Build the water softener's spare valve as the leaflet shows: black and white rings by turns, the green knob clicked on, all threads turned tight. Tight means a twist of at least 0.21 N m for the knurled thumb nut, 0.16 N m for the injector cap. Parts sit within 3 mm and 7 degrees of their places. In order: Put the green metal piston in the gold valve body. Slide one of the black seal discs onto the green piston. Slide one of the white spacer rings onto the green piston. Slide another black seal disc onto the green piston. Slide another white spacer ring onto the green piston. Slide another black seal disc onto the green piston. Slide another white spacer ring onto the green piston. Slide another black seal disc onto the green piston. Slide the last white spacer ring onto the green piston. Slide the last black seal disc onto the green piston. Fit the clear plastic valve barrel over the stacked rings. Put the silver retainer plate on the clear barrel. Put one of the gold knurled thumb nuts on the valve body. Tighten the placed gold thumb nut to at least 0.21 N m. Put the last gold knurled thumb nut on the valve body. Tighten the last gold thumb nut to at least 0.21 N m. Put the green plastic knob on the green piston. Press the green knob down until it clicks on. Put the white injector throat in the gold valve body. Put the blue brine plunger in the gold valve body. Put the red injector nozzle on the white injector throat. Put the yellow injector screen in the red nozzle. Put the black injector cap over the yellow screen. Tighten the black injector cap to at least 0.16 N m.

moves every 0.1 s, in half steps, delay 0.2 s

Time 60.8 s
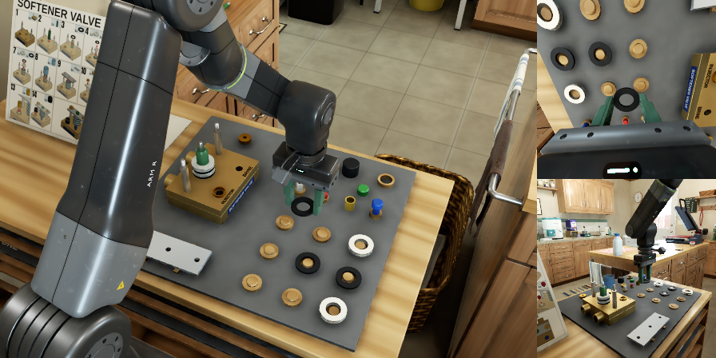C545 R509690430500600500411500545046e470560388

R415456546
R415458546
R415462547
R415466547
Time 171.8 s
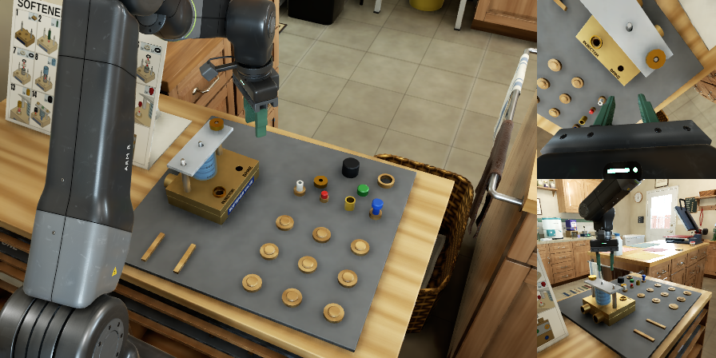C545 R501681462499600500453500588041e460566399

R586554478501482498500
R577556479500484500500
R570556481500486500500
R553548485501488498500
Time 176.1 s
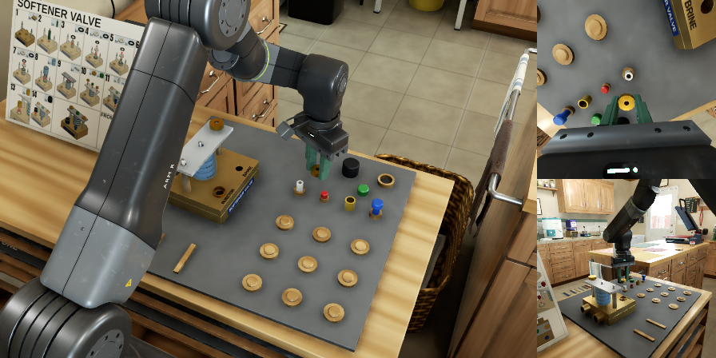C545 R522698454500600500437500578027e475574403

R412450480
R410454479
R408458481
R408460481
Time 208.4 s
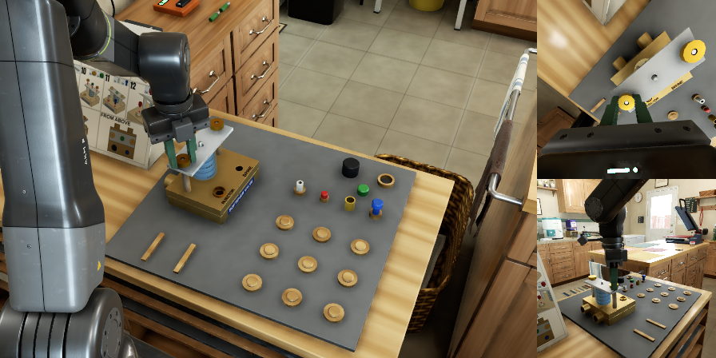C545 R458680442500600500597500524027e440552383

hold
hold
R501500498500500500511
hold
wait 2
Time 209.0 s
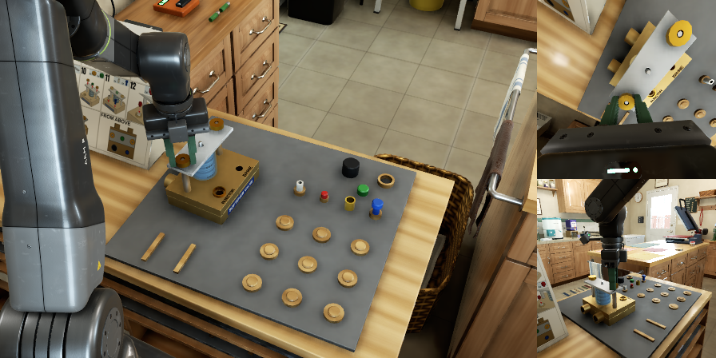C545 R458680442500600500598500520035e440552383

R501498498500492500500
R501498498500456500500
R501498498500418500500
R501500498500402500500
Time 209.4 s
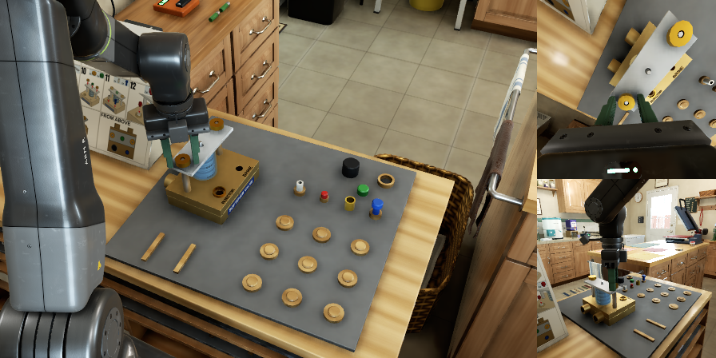C545 R458680442500600500596500527038e440552383

R501500498500398500500
R501498498500396500500
R499498498500398500500
R499498498500398500500
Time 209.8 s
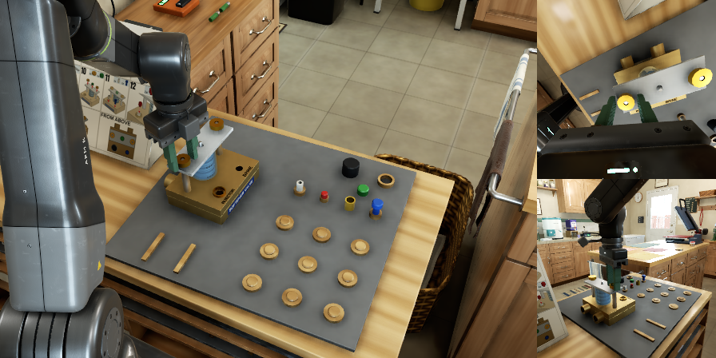C545 R458680442500600500552500585038e440552383

R501498498500398500500
R501498498502398501500
R501500498502396501500
R501500496500396500500
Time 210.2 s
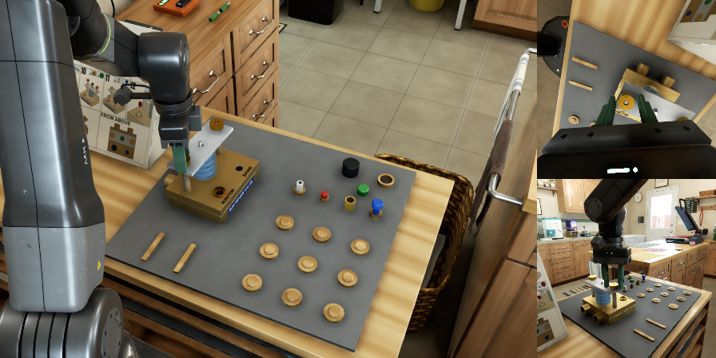C545 R458680442500600500468500595038e440552383

R501498496498398499500
R501498498500398500500
R498500499500398500500
R499500498500398500500
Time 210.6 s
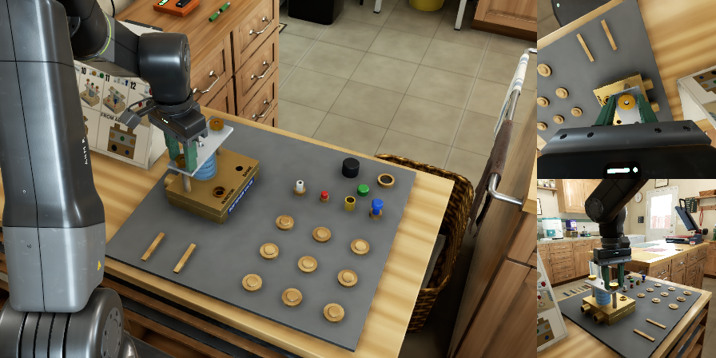C545 R458680442500600500415500552038e440552383

R501498498500398500500
R501498498500398500500
R501498498500396500500
R501498498500396500500
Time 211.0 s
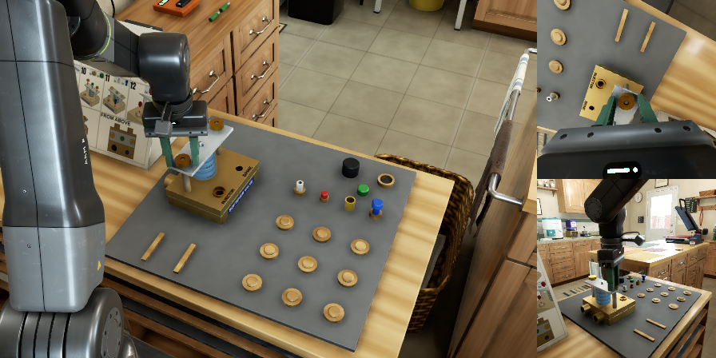C545 R458680442500600500403500477038e440552383

R501498498500398500500
R501500498502398501500
R501500498502398501500
R501498498500398500500
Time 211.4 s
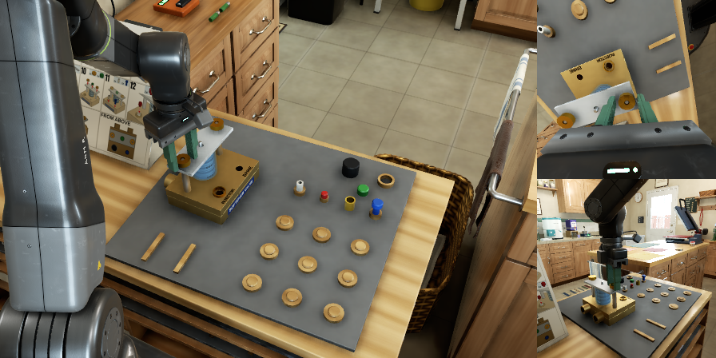C545 R458680442500600500456500410038e440552383

R499498498500398500500
R499498498500398500500
R501498498500396500500
R501500498500396500500
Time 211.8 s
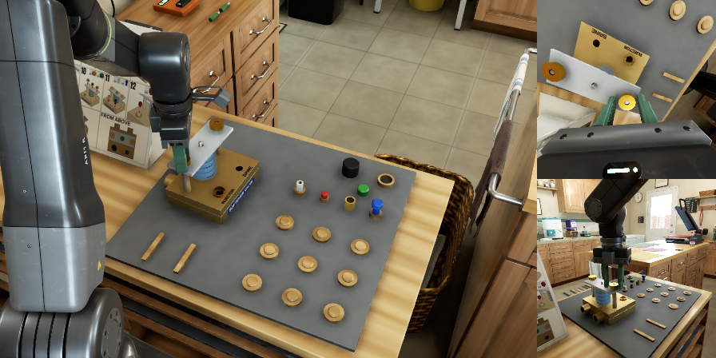C545 R458680442500600500523500403038e440552383

R501500498502406501500
R501498498502442501500
R501498496500480500500
hold
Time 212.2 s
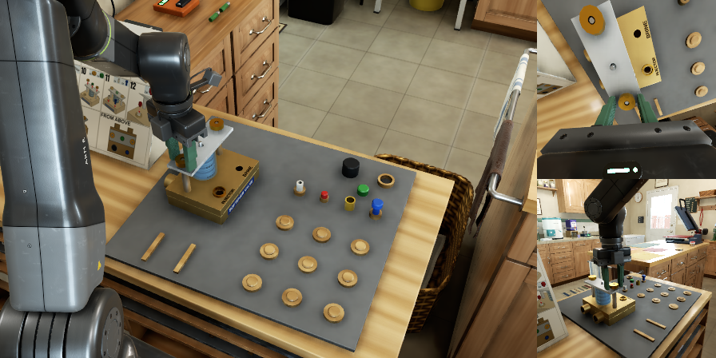C545 R458680442500600500581500442038e440552383

hold
R501498498500500500481
hold
hold
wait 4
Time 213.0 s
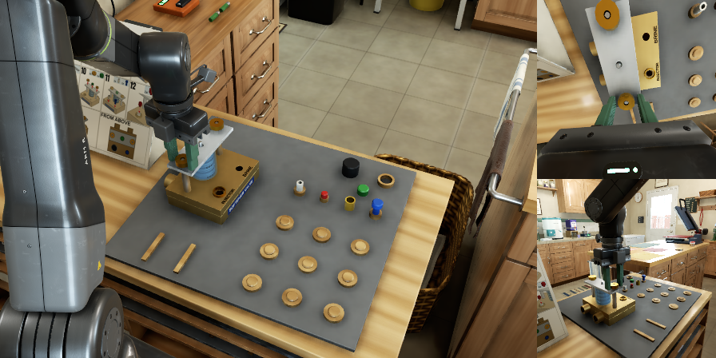C545 R458680442500600500584500445038e440552383

hold
R501500498500508500500
R501500498500544500500
R501500498500580500500
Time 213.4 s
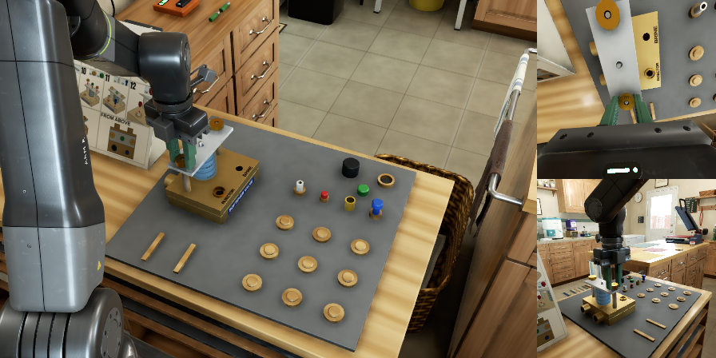C545 R458680442500600500583500444027e440552383

R501500498500598500500
R501500498500602500500
R501500498500602500500
R501500498500600500500
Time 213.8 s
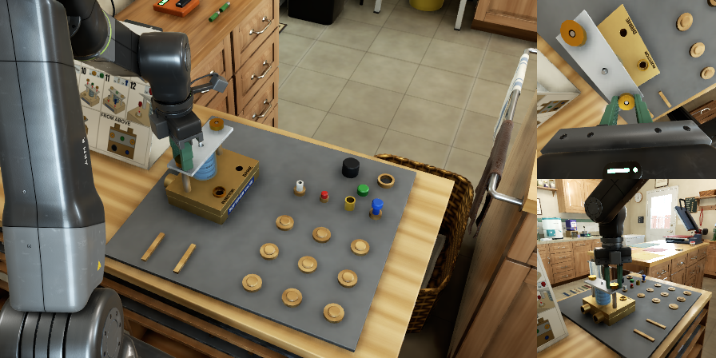C545 R458680442500600500537500407027e440552383

R501500498500600500500
R501500498500602500500
R500500500500602500500
R500500500500602500500
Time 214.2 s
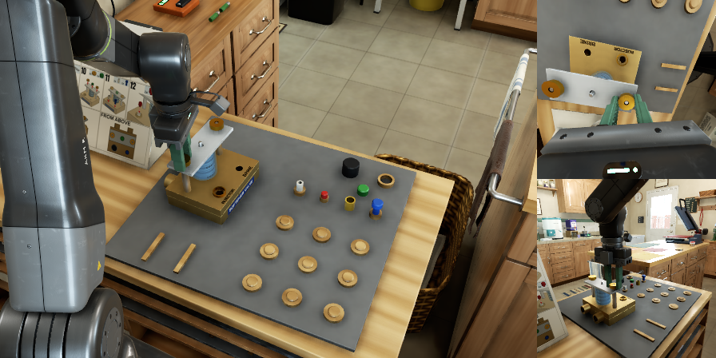C545 R458680442500600500461500408027e440552383

R500500500500602500500
R500500500500600500500
R500500500500600500500
R500500500500602500500
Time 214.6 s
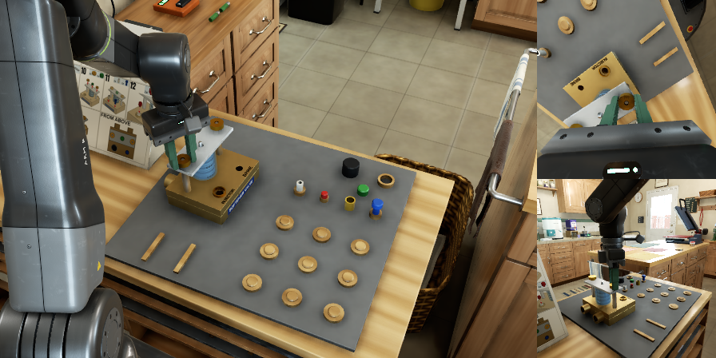C545 R458680442500600500405500470027e440552383

R500500500500602500500
R500500500500602500500
R500500500500602500500
R500500500500598500500
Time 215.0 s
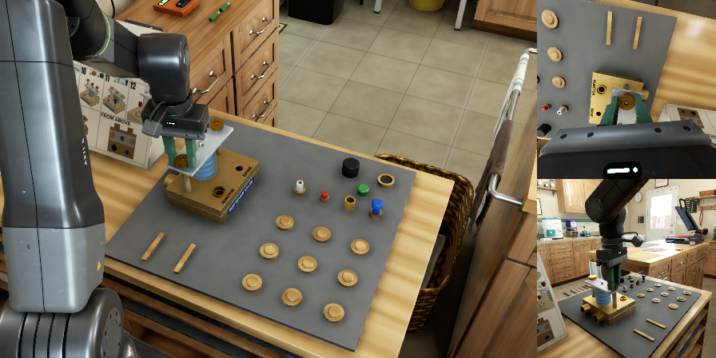C545 R458680442500600500407500537027e440552383

R500500500500584500500
R501500498500566500500
R501500498500540500500
hold
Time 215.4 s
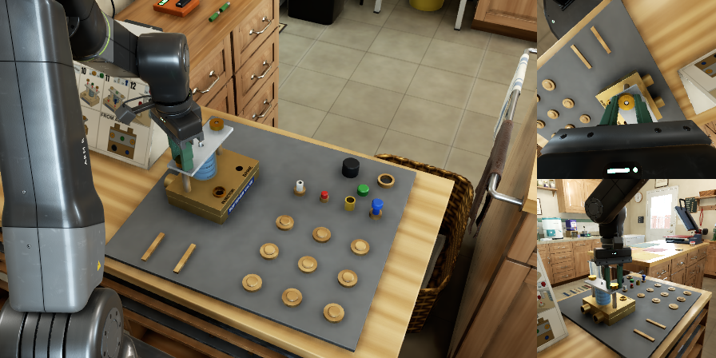C545 R458680442500600500451500587027e440552383

hold
hold
R501500498500502500511
hold
hold
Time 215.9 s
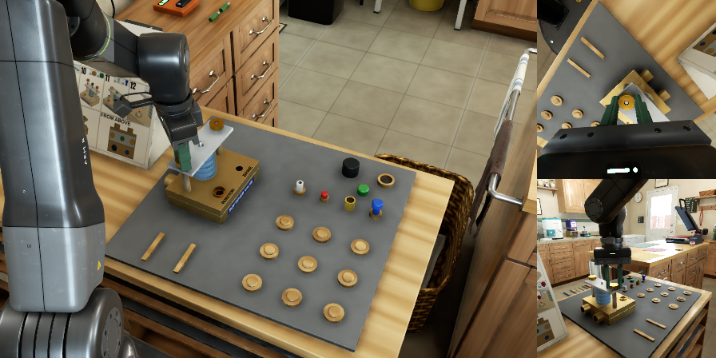C545 R458680442500600500461500592027e440552383

hold
hold
hold
R504488499
R513472500
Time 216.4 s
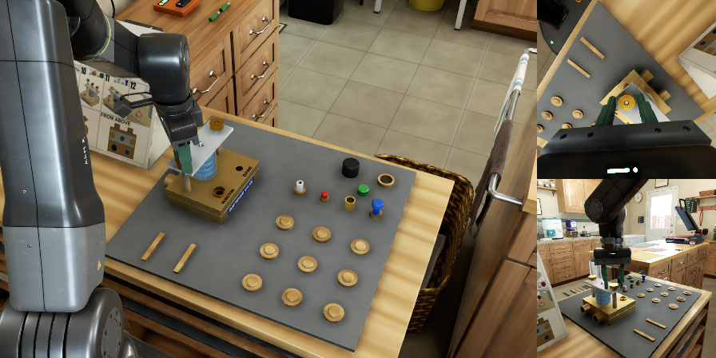C545 R458680442500600500461500592038e440552383

R537464501
R568470504
R590482506
R602496510
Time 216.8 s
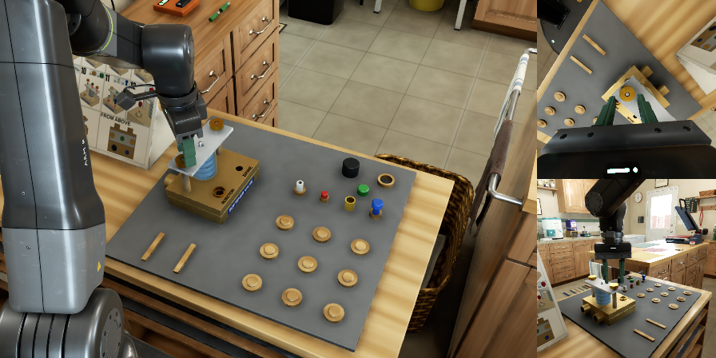C545 R464675442500600500461500592038e443551380

R604508508
R602514508
R600518507
R600522507
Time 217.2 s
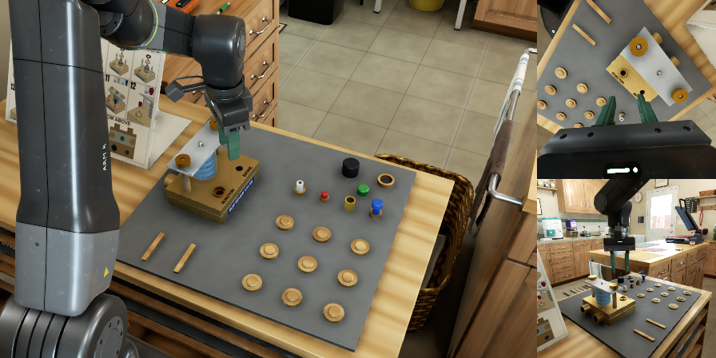C545 R486675444500600500461500592038e454555385

R598526509
R598528509
R596532508
R596534508
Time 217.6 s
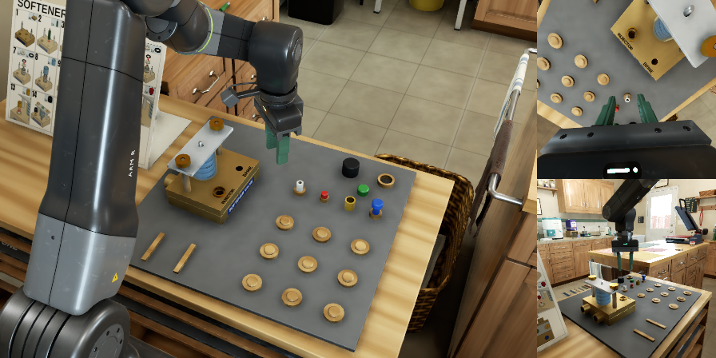C545 R511681446500600500461500592038e467562392

R594538507
R592542507
R586544507
R577544507
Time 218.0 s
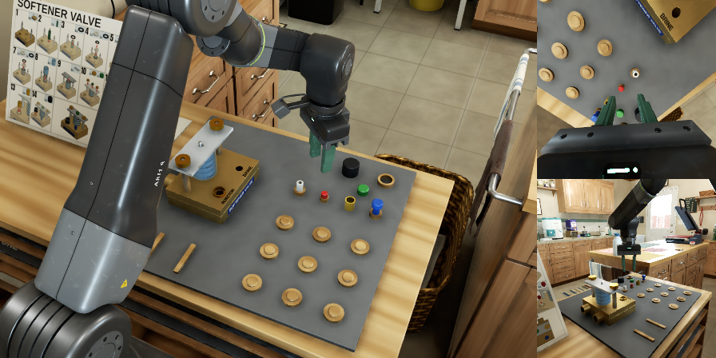C545 R533690448500600500461500592038e481573398

R563542504
R543536503
R525528501
R513520500
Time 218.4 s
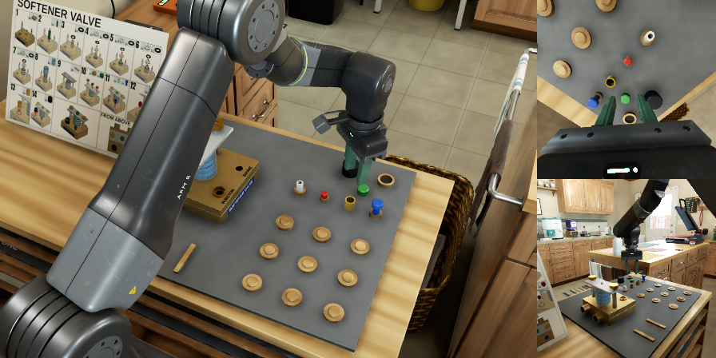C545 R547699449500600500461500592038e491584402

R504514499
R500506500
R498502499
R498500499
